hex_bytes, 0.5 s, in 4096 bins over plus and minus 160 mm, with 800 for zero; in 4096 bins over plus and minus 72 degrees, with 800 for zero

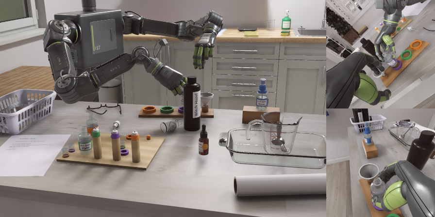R 76 420 1414, 47 80 37, 64 -2 -77, 32, tips 15 23 124, 24 69 125, 6 69 125, -10 43 56, -22 42 50. L 143 346 1541, -8 98 -19, 37 21 91, 46, tips 15 -16 124, 24 -77 125, 6 -77 125, -10 -41 66, -21 -39 60. Base. Camera 512, -1 32 95, 100 3 0

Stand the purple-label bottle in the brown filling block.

8027FE80E804811824D2F80080080080080080080080080080080080080080080080080080080080080086A800800800800800800800800800800800800800800800800800800
